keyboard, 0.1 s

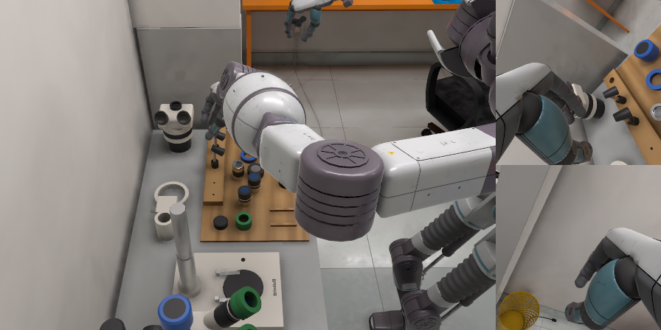R 163 840 1470, -18 98 3, -97 -18 16, 15, tips 22 33 154, 23 83 155, 9 55 93. L -101 830 987, -44 90 -4, 9 0 -100, 40, tips 21 -28 153, 33 -89 155, 9 -88 155. Base. Camera 1893, 0 70 71, 100 0 0

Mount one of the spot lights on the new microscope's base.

L> d4 f12 w23 e1 j1
